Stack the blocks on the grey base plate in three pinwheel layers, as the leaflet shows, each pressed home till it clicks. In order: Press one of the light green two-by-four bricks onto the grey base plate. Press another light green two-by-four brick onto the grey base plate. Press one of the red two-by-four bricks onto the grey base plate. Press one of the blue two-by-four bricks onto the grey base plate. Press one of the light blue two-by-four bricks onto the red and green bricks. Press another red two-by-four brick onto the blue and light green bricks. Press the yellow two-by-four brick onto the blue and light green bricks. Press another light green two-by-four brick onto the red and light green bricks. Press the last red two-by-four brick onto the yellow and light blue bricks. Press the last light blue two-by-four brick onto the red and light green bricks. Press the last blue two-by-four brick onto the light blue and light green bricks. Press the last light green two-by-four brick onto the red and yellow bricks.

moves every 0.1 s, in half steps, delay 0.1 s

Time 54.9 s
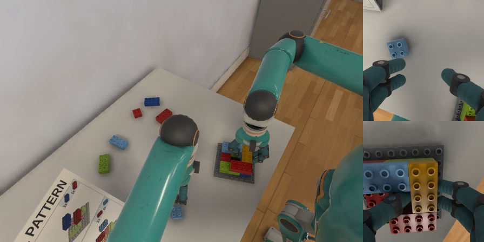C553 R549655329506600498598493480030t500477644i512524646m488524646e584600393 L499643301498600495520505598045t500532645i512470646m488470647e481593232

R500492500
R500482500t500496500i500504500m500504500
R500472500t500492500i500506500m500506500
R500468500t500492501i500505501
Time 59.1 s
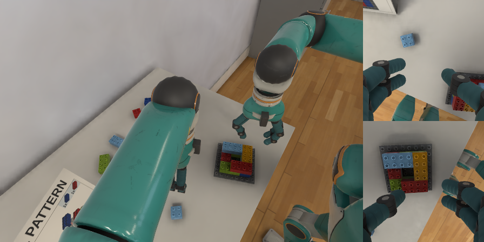C553 R549626329506600498598493480045t500468645i512531647m488531647e589583388 L499620302498600495521505598045t500532645i512470646m488470647e488555231

B504513479
B505518472
B507522465
B508526459
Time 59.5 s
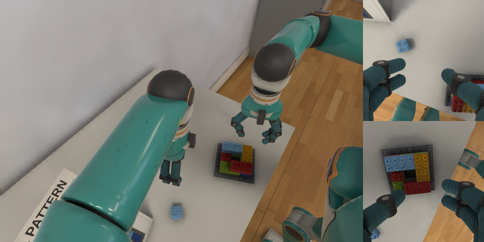C553 R548626330506600498596494473045t500468645i512531647m488531647e591583387 L496620306498600495527505596045t500532645i512470646m488470647e481555235

B509529453
B510531448
B512534445
B512535443
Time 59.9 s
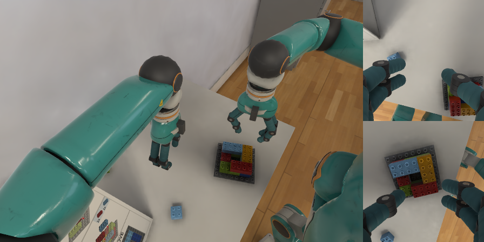C553 R546626333506600497591494460045t500468645i512531647m488531647e597583383 L491620317497600496541505591045t500532645i512470646m488470647e467555248

B512536441
B512536441
B512536442
B512535444
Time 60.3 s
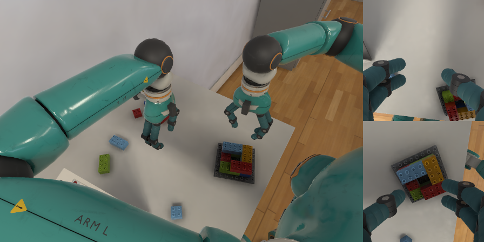C553 R544626336505600496583494444045t500468645i512531647m488531647e603583377 L486620330496600496557505582045t500532645i512470646m488470647e450555267

B511533447
L500500500 B510530450
B509527455
B508524461
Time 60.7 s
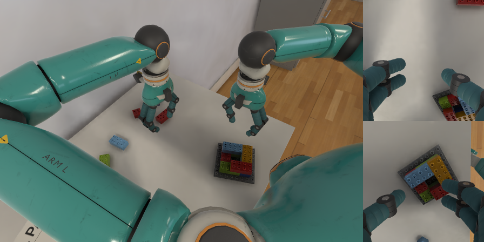C553 R542626340504600495573494432045t500468645i512531647m488531647e607583370 L485620343496600497569505572045t500532645i512470646m488470647e439555287

B506520467
B504516474
B503511482
B502507490
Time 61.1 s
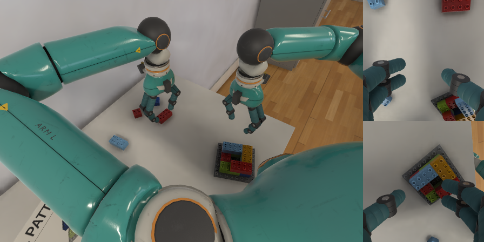C553 R542626342504600495566493425045t500468645i512531647m488531647e609583366 L485620351496600497576505565045t500532645i512470646m488470647e433555300

hold
hold
hold
hold
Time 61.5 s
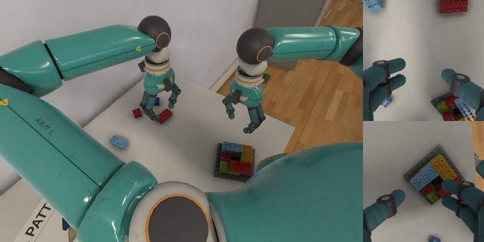C553 R542626342504600495565493424045t500468645i512531647m488531647e609583365 L485620351495600498576505564045t500532645i512470646m488470647e432555302

hold
L492500498500502500500
L481500493500504500500
L457500482500512500500
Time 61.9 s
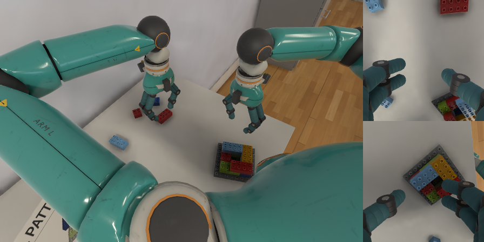C553 R542626342504600495565493424045t500468645i512531647m488531647e609583365 L484620351495600498577505564045t500532645i512470646m488470647e432555302

L431502473501518498500
L410512465499524497500
L399526461499528497500
L394544461501528498500
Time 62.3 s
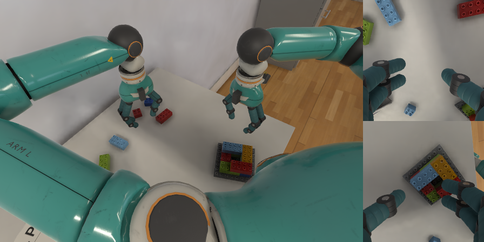C553 R542626342504600495565494424045t500468645i512531647m488531647e609583365 L467622345496600498586504551045t500532645i512470646m488470647e425555289

L392558460501528498500
L393570458500528500500
L395574459500528500500
L407572463500526500500
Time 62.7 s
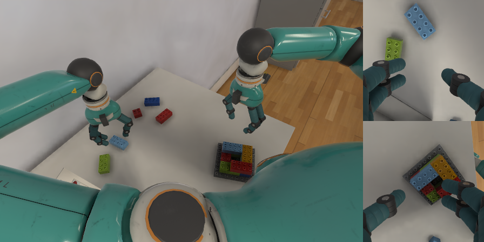C553 R542626342504600495565494424045t500468645i512531647m488531647e609583365 L444636336497600499595503532045t500532645i512470646m488470647e420557271

L421562470501522498500
L449546481500514500500
L474528489500506500500
L491514495
